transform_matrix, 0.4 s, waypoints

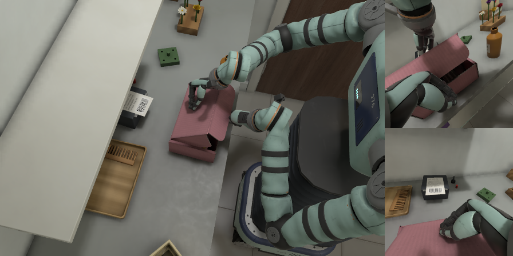R 512 -35 132, 14 57 -81, 75 -59 -29, 0, tips 12 32 105, 18 40 105, 4 37 102. L 352 -35 96, -15 -29 -94, -99 10 12, 0, tips 13 -37 103, 18 -45 105, 4 -40 105. Base. Camera 444 496 982, 5 -47 -88, -98 -21 5
right matrix: 0.647 0.750 0.138 0.512 0.564 -0.593 0.575 -0.035 0.513 -0.294 -0.807 0.132; gripper: 0.000; thumb: 0.012 0.032 0.105; index: 0.018 0.040 0.105; middle: 0.004 0.037 0.102
left matrix: -0.056 -0.987 -0.148 0.352 -0.951 0.098 -0.294 -0.035 0.305 0.124 -0.944 0.096; gripper: 0.000; thumb: 0.013 -0.037 0.103; index: 0.018 -0.045 0.105; middle: 0.004 -0.040 0.105
base: 0.000 0.000 0.000

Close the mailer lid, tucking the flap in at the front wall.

right matrix: 0.648 0.750 0.137 0.518 0.565 -0.593 0.574 -0.035 0.511 -0.294 -0.808 0.114; thumb: 0.012 0.038 0.103; index: 0.018 0.040 0.104; middle: 0.003 0.040 0.105
left matrix: -0.054 -0.998 0.031 0.391 -0.950 0.042 -0.310 -0.038 0.308 -0.046 -0.950 0.085; thumb: 0.012 -0.038 0.103; index: 0.019 -0.044 0.105
